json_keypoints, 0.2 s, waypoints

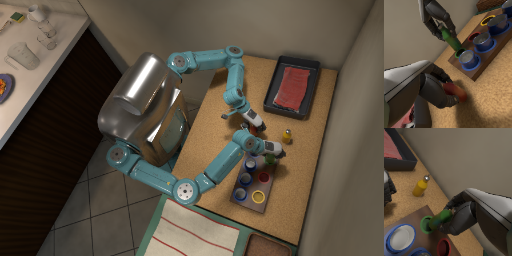R 614 56 918, 3 1 -100, 93 37 3, 32, tips 15 22 125, 21 69 126, 4 68 125. L 497 170 864, 2 0 -100, -99 14 -2, 32, tips 15 -20 124, 21 -67 125, 4 -68 125. Base. Camera 667 -333 1984, -36 31 -88, 88 43 -21
{"right": {"points": [610.5, 55.2, 1038.2, 589.8, 46.8, 917.5, 637.9, 65.9, 919.0], "thumb": [14.8, 21.7, 124.6], "index": [21.4, 68.6, 125.6], "middle": [3.5, 68.2, 125.1]}, "left": {"points": [494.1, 170.4, 983.6, 470.9, 173.5, 863.1, 522.5, 166.3, 864.2], "thumb": [15.5, -20.1, 124.1], "index": [21.1, -66.6, 125.0], "middle": [4.2, -67.7, 125.1]}, "base": [0.0, 0.0, 0.000]}

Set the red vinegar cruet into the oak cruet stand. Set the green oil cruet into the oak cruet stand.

{"right": {"points": [607.8, 59.5, 1033.1, 593.9, 53.8, 912.7, 628.0, 67.6, 913.7], "thumb": [15.8, 35.3, 122.1], "index": [20.9, 60.2, 123.7], "middle": [4.0, 64.5, 124.2]}, "left": {"points": [493.9, 170.2, 983.9, 478.1, 172.4, 863.5, 515.1, 167.2, 864.4], "thumb": [15.6, -29.8, 122.3], "index": [20.4, -62.0, 124.5], "middle": [4.1, -63.8, 124.1]}}
